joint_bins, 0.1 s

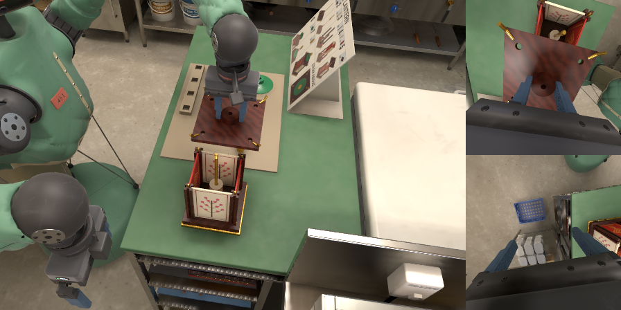R joints 23 119 -5 110 122 -99 15, 492 -628 276, 0 0 -100, 0 100 0, 110. L joints 136 0 -113 78 140 -83 151, 697 -244 277, 0 1 -100, -100 8 0, 43. Torso joints 473. Base. Camera 718 -836 896, -1 61 -80, 100 7 4

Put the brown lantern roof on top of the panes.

128 128 128 128 128 128 128 255 129 121 130 118 130 124 129 78 127 128 128 128
